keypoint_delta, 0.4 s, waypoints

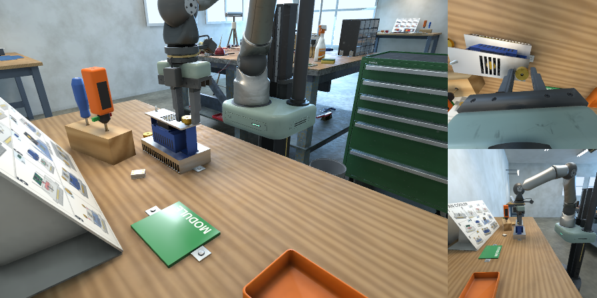R -86 197 597, 0 100 0, 84 -1 -55, 35. Base. Camera 321, -1 42 91, 100 2 0

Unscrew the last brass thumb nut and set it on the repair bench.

R501499500524501470472501527
